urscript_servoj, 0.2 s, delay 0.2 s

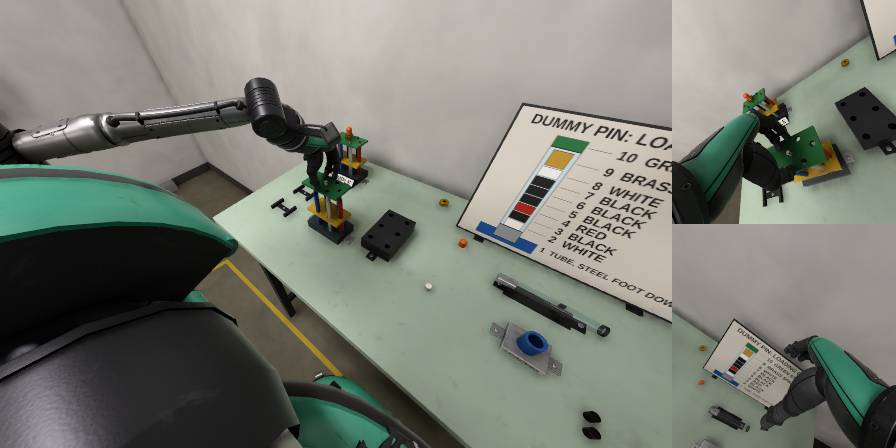R joints 123 25 -78 72 -100 96 -134, 564 -88 1314, 0 0 -100, 100 0 0, 96, tips 15 -12 123, 21 106 124, 4 106 125, -13 107 122, -28 104 102. L joints 72 100 -66 133 66 -62 48, 413 358 1024, 1 2 -100, -99 -12 -2, 33, tips 12 -24 124, 25 -77 126, 6 -66 122, -10 -43 56, -22 -42 51. Torso joints 283. Base. Head 39 43. Camera 101 52 1338, 51 45 -73, 62 -78 -5
servoj([2.1431, 0.4320, -1.3561, 1.2559, -1.7519, 1.6676, -2.3418]) # right
rq_move(0) # right
set_thumb([0.015, -0.012, 0.123]) # right
set_index([0.021, 0.106, 0.124]) # right
set_middle([0.004, 0.106, 0.125]) # right
set_ring([-0.013, 0.107, 0.122]) # right
set_little([-0.028, 0.104, 0.102]) # right
servoj([1.2612, 1.7498, -1.1563, 2.3265, 1.1458, -1.0740, 0.8387]) # left
rq_move(167) # left
set_thumb([0.012, -0.024, 0.124]) # left
set_index([0.025, -0.077, 0.126]) # left
set_middle([0.006, -0.066, 0.122]) # left
set_ring([-0.010, -0.043, 0.056]) # left
set_little([-0.022, -0.042, 0.051]) # left
set_torso([0.283])
set_base([0.000, 0.000, 0.0000])
set_head([0.6748, 0.7555])

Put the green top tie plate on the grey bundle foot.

servoj([2.1430, 0.4330, -1.3559, 1.2569, -1.7518, 1.6677, -2.3417]) # right
servoj([1.2441, 1.7501, -1.1725, 2.3298, 1.1165, -1.0520, 0.8563]) # left
rq_move(207) # left
set_thumb([0.017, -0.040, 0.120]) # left
set_index([0.023, -0.062, 0.123]) # left
set_base([0.000, 0.000, -0.0001])
